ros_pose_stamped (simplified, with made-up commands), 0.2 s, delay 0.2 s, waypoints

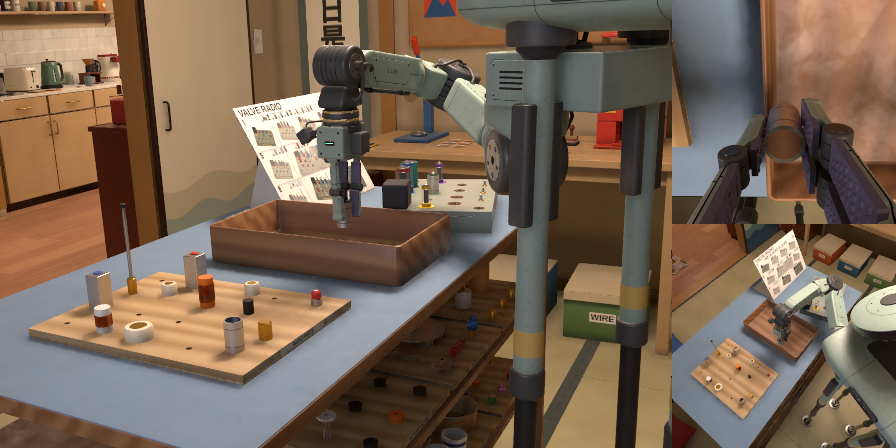R 467 193 129, 0 1 -100, 38 -92 -1, 25. Base. Camera -557 1004 439, 77 -59 -25, -62 -78 -4
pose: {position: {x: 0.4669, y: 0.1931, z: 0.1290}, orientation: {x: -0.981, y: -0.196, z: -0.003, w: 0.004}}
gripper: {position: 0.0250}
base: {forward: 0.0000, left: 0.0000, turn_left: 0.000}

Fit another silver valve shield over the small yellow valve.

pose: {position: {x: 0.5225, y: 0.0551, z: 0.1527}, orientation: {x: -0.981, y: -0.196, z: 0.000, w: 0.000}}
gripper: {position: 0.0002}
base: {forward: 0.0000, left: -0.0002, turn_left: 0.000}
